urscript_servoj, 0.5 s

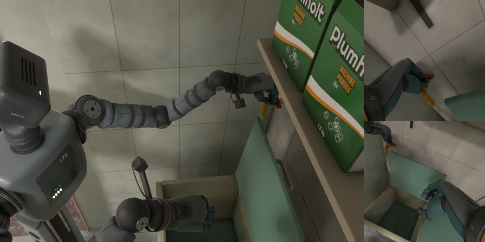R joints 94 29 -72 101 -98 65 -132, 450 61 1171, -10 34 -93, 84 53 11, 30, tips 15 25 124, 21 69 125, 4 69 125, -13 70 121, -28 72 109. L joints 42 43 12 89 10 -74 18, 537 534 1166, 42 31 -85, -65 -55 -52, 0, tips 12 -42 123, 20 -46 124, 4 -46 123, -12 -51 122, -27 -53 109. Torso joints 786. Camera 585 -285 1881, -29 62 -73, 91 42 0
servoj([1.6439, 0.5047, -1.2507, 1.7631, -1.7078, 1.1300, -2.2977]) # right
rq_move(176) # right
set_thumb([0.015, 0.025, 0.124]) # right
set_index([0.021, 0.069, 0.125]) # right
set_middle([0.004, 0.069, 0.125]) # right
set_ring([-0.013, 0.070, 0.121]) # right
set_little([-0.028, 0.072, 0.109]) # right
servoj([0.7361, 0.7591, 0.2041, 1.5550, 0.1711, -1.2831, 0.3211]) # left
rq_move(255) # left
set_thumb([0.012, -0.042, 0.123]) # left
set_index([0.020, -0.046, 0.124]) # left
set_middle([0.004, -0.046, 0.123]) # left
set_ring([-0.012, -0.051, 0.122]) # left
set_little([-0.027, -0.053, 0.109]) # left
set_torso([0.786])

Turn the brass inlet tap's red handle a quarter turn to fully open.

servoj([1.6425, 0.5018, -1.2518, 1.7527, -1.7063, 1.1294, -2.3047]) # right
rq_move(177) # right
set_index([0.022, 0.069, 0.126]) # right
set_little([-0.027, 0.071, 0.110]) # right
servoj([0.7823, 0.7392, 0.1748, 1.4823, 0.1519, -1.2394, 0.3333]) # left
set_thumb([0.014, -0.042, 0.123]) # left
set_index([0.023, -0.051, 0.125]) # left
set_middle([0.003, -0.051, 0.126]) # left
set_ring([-0.012, -0.050, 0.122]) # left
set_little([-0.028, -0.053, 0.109]) # left
